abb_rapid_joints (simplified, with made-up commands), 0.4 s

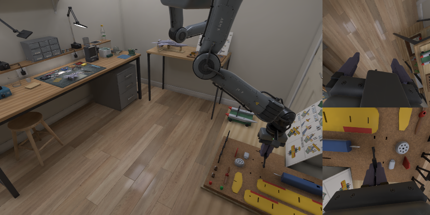R joints -21 -2 39 84 -27 -64 -65, 192 -444 923, 0 0 -100, -79 62 0, 9. L joints 6 8 8 96 29 -105 -37, 448 383 1144, 0 0 -100, 0 -100 0, 94. Torso joints 786. Base. Camera -464 -789 1534, 33 77 -55, 92 -38 1
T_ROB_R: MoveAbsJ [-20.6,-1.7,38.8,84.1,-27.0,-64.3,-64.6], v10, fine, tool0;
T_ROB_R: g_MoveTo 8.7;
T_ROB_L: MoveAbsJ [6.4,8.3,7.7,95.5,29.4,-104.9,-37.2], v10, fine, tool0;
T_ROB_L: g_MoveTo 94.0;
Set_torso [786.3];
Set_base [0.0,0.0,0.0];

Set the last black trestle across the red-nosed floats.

T_ROB_R: MoveAbsJ [-22.3,3.9,23.7,85.9,-29.0,-64.0,-75.4], v200, fine, tool0;
T_ROB_R: g_MoveTo 0.0;
Set_base [0.0,0.1,0.0];
